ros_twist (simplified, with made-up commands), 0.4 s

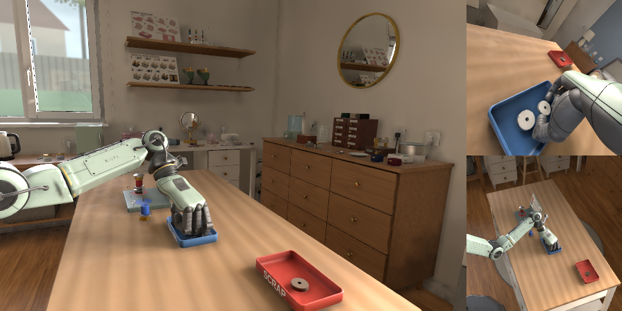R 589 357 2, 0 0 -100, 79 -62 0, 22, tips 22 27 128, 23 84 130, 8 52 89, -13 48 79. Base. Camera 698 -331 345, 0 98 -18, 100 0 2

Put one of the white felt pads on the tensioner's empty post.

twist: {linear: {x: 0.000, y: 0.000, z: 0.000}, angular: {x: 0.00, y: 0.00, z: 0.00}}
gripper: {position: 0.018}
thumb: {thumb_x: 0.001, thumb_y: 0.003, thumb_z: 0.002}
index: {index_x: 0.002, index_y: -0.006, index_z: 0.000}
middle: {middle_x: 0.000, middle_y: 0.002, middle_z: 0.001}
ring: {ring_x: 0.000, ring_y: 0.000, ring_z: 0.002}
cmd_vel: {linear: {x: 0.000, y: 0.000}, angular: {z: 0.000}}
